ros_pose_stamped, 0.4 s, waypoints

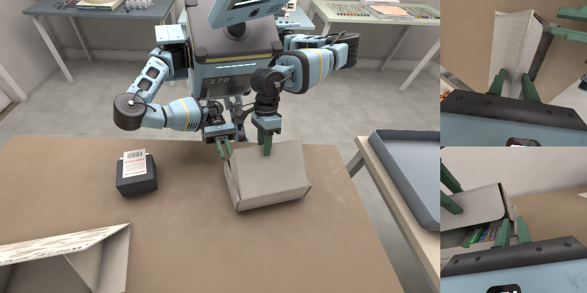R 520 -126 110, 99 0 -11, 0 -100 0, 16. L 565 -16 167, 36 0 -93, -93 0 -36, 35. Base. Camera 941 -268 667, -63 18 -76, 24 97 3
right_pose: {position: {x: 0.5205, y: -0.1260, z: 0.1099}, orientation: {x: -0.744, y: 0.000, z: -0.668, w: 0.001}}
right_gripper: {position: 0.0161}
left_pose: {position: {x: 0.5652, y: -0.0164, z: 0.1673}, orientation: {x: -0.694, y: 0.696, z: -0.129, w: 0.130}}
left_gripper: {position: 0.0346}
base: {forward: 0.0000, left: 0.0000, turn_left: 0.000}

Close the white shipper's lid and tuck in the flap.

right_pose: {position: {x: 0.5461, y: -0.1871, z: 0.1281}, orientation: {x: -0.826, y: -0.001, z: -0.564, w: 0.000}}
left_pose: {position: {x: 0.5512, y: -0.0152, z: 0.1369}, orientation: {x: -0.675, y: 0.676, z: -0.207, w: 0.210}}
left_gripper: {position: 0.0329}
base: {forward: 0.0001, left: 0.0000, turn_left: 0.000}
